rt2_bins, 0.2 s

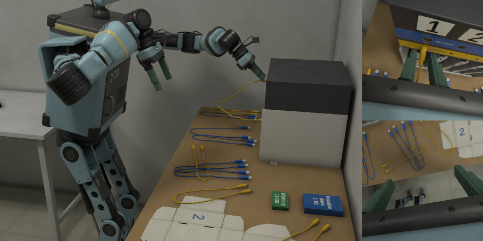R 372 -300 1215, 39 0 -92, 0 -100 0, 110. L 670 179 1106, 70 -1 -71, -1 -100 0, 22. Base. Camera 749 -1577 1632, -22 89 -39, 97 24 -2

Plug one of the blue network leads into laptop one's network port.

0 128 128 128 128 128 128 0 113 137 137 128 128 128 205 128 128 128
